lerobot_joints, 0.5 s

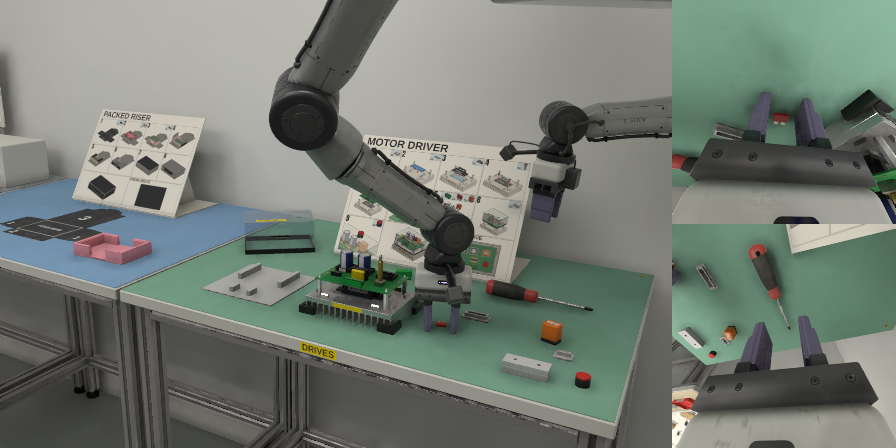R joints 17 39 -68 115 -153 80 33, 293 -148 1028, 7 6 -100, 57 -82 0, 35. L joints 34 23 -112 85 29 -55 64, 227 104 863, 0 0 -100, 50 87 0, 33. Torso joints 690. Base. Camera -701 651 1349, 90 -34 -28, -35 -94 1
{"right_j1.pos": 16.9, "right_j2.pos": 39.2, "right_j3.pos": -67.8, "right_j4.pos": 115.3, "right_j5.pos": -152.8, "right_j6.pos": 80.2, "right_j7.pos": 33.1, "right_grip.pos": 38, "left_j1.pos": 33.9, "left_j2.pos": 23.0, "left_j3.pos": -111.9, "left_j4.pos": 84.6, "left_j5.pos": 28.9, "left_j6.pos": -54.6, "left_j7.pos": 64.1, "left_grip.pos": 35, "t1.pos": 690.5, "forward.pos": 0.0, "left.pos": 0.0, "turn_left.pos": 0.0}

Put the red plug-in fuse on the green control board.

{"right_j1.pos": 16.9, "right_j2.pos": 39.2, "right_j3.pos": -67.8, "right_j4.pos": 115.3, "right_j5.pos": -152.8, "right_j6.pos": 80.2, "right_j7.pos": 33.1, "right_grip.pos": 38, "left_j1.pos": 33.9, "left_j2.pos": 23.0, "left_j3.pos": -111.9, "left_j4.pos": 84.6, "left_j5.pos": 28.9, "left_j6.pos": -54.6, "left_j7.pos": 64.1, "left_grip.pos": 11, "t1.pos": 690.5, "forward.pos": 0.0, "left.pos": 0.0, "turn_left.pos": 0.0}
